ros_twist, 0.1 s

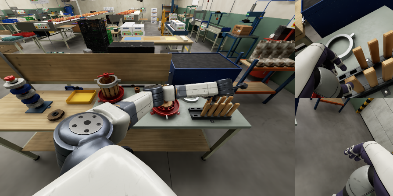R 491 -426 548, 0 0 -100, 100 0 0, 96, tips 15 -12 123, 21 106 124, 4 106 125, -13 107 122, -28 104 102. L 727 164 179, 19 -15 -97, -65 -76 0, 15, tips 15 -26 124, 15 -68 126, 6 -43 74, -10 -41 66, -21 -39 60. Head 50 43. Camera 104 63 648, 48 56 -68, 76 -65 0

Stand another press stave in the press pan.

right_twist: {linear: {x: 0.001, y: 0.001, z: 0.000}, angular: {x: 0.00, y: 0.00, z: 0.00}}
right_gripper: {position: 0.096}
right_thumb: {thumb_x: 0.000, thumb_y: 0.000, thumb_z: 0.000}
right_index: {index_x: 0.000, index_y: 0.000, index_z: 0.000}
right_middle: {middle_x: 0.000, middle_y: 0.000, middle_z: 0.000}
right_ring: {ring_x: 0.000, ring_y: 0.000, ring_z: 0.000}
right_little: {little_x: 0.000, little_y: 0.000, little_z: 0.000}
left_twist: {linear: {x: 0.001, y: -0.004, z: -0.021}, angular: {x: 0.00, y: 0.00, z: 0.00}}
left_gripper: {position: 0.011}
left_thumb: {thumb_x: 0.001, thumb_y: -0.039, thumb_z: 0.000}
left_index: {index_x: 0.002, index_y: 0.056, index_z: 0.000}
left_middle: {middle_x: 0.000, middle_y: 0.000, middle_z: 0.000}
left_ring: {ring_x: 0.000, ring_y: 0.000, ring_z: 0.000}
left_little: {little_x: 0.000, little_y: 0.000, little_z: 0.000}
head: {pan: 0.00, tilt: 0.00}
